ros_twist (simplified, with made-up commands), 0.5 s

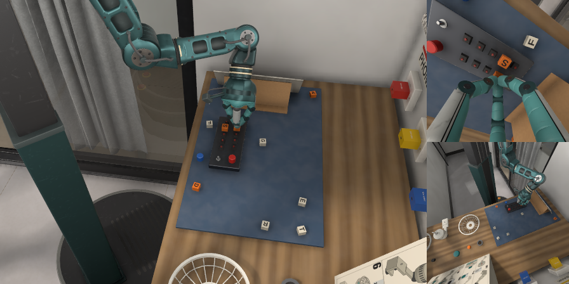R 377 -158 60, 0 0 -100, 65 76 0, 0, tips 0 -8 153, 7 4 153, -6 4 153. Base. Camera -122 -846 932, 34 57 -75, 85 -53 -1

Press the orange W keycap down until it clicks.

twist: {linear: {x: -0.006, y: 0.002, z: -0.026}, angular: {x: 0.00, y: 0.00, z: 0.00}}
gripper: {position: 0.019}
thumb: {thumb_x: 0.000, thumb_y: 0.039, thumb_z: -0.027}
index: {index_x: -0.046, index_y: -0.027, index_z: -0.042}
middle: {middle_x: 0.046, middle_y: -0.027, middle_z: -0.042}
cmd_vel: {linear: {x: 0.000, y: 0.000}, angular: {z: 0.000}}
